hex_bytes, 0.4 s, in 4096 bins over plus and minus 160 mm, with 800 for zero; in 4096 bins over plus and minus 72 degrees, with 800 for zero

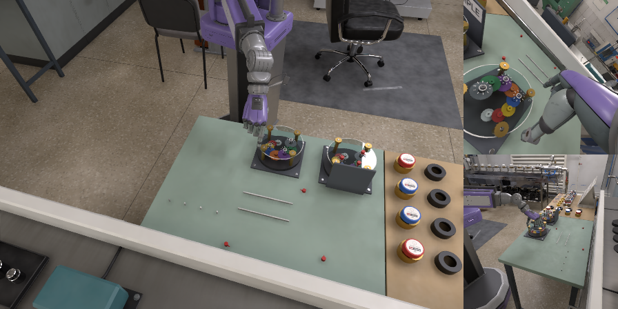R 67 735 692, 0 100 0, -12 0 -99, 65, tips 15 -10 122, 16 103 119, 6 36 87, -9 32 78, -18 32 70. Base. Camera 852, -3 77 63, 100 4 0

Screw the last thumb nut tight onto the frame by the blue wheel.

7F87FB76D7FF8007F27DC8048AB7FE7FF763837800800800800800800800800800800800800
